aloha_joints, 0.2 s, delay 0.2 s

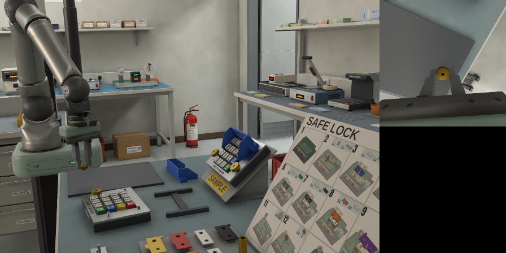R joints 8 21 31 121 -16 42 7, 435 138 73, -1 0 -100, 46 -89 0, 24. Torso joints 500. Base. Camera 1634 119 428, -94 28 -21, 29 96 -3
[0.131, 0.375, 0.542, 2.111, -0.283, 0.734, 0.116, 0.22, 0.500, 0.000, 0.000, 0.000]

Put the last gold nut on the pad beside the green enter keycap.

[0.186, 0.634, 0.657, 1.756, -0.474, 0.921, -0.519, 0.11, 0.500, 0.000, 0.000, 0.000]
